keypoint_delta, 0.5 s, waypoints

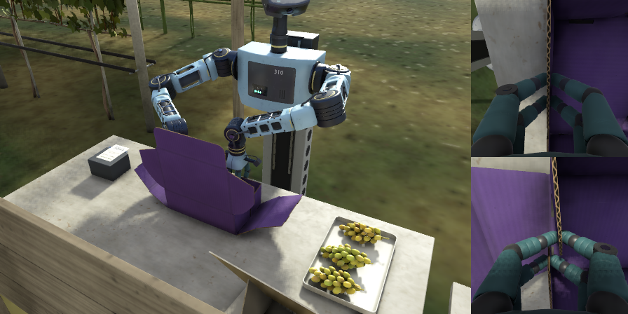R -210 799 1097, 0 100 -1, 86 0 -50, 0, tips 19 5 124, 19 18 129, -19 6 125, -19 -7 125. L 1 789 1081, 3 100 6, -49 6 -87, 0, tips 19 7 129, 19 -6 130, -19 -6 130, -19 6 131. Base. Camera 856, -1 53 85, 100 1 0

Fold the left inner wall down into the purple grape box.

R505509505494499487494499487t500518485i500480492m500486492r500514492 L501497500490501483510498518t500515501i500485501m500484500r500517500
